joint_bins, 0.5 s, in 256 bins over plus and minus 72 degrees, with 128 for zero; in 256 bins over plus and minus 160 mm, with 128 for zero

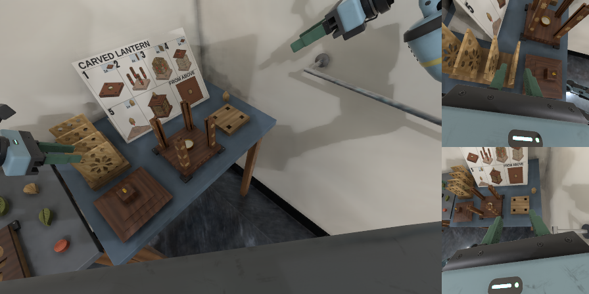R joints 93 46 -37 91 -93 85 -13, 605 -255 364, 45 55 -70, 76 -64 -1, 55. L joints 67 80 -52 110 -79 49 -31, 496 349 158, 42 -52 -74, -77 -63 0, 36. Torso joints 445. Base. Head -7 52. Camera 166 -9 551, 61 -7 -79, -12 -99 0

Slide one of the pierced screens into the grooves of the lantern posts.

128 128 128 128 128 128 128 129 128 125 127 127 125 127 129 56 128 128 128 128 128 128
